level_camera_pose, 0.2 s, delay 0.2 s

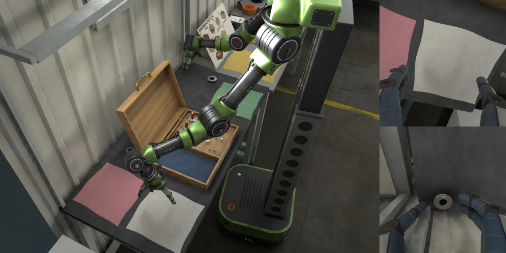R -21 1324 1817, -20 98 6, -29 0 -96, 59, tips 0 -39 145, 12 37 146, -12 38 146. L -143 1251 774, 0 100 0, 96 0 -29, 126, tips 0 75 145, 12 -74 147, -12 -74 147. Base. Camera 1357, 0 73 69, 100 0 0
R495831704480598506471500404059t500500500i500500500m500500500 L464813443500600500596500471126t500500500i500500500m500500500 B500500500

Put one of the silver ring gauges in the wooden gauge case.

R494834704480598506471500404060
